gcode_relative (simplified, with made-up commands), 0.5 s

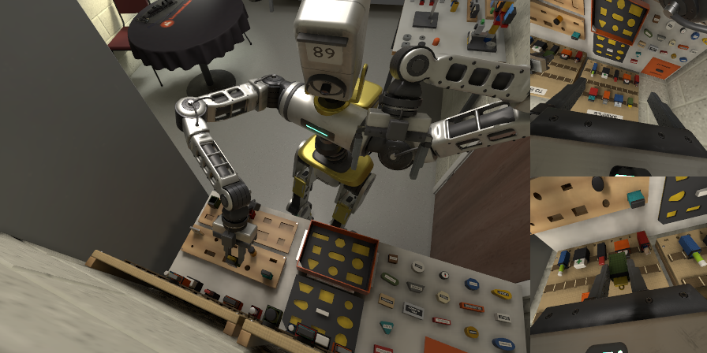R 530 12 235, 47 16 -87, -32 95 0, 30. L 198 227 467, 49 22 -85, -40 92 0, 110. Base. Camera 565 285 969, -33 -43 -84, -64 76 -13

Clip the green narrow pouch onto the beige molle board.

T1 G91 G1 X60.9 Y61.6 Z61.0 A0.0 B0.0 C0.0 S23.9
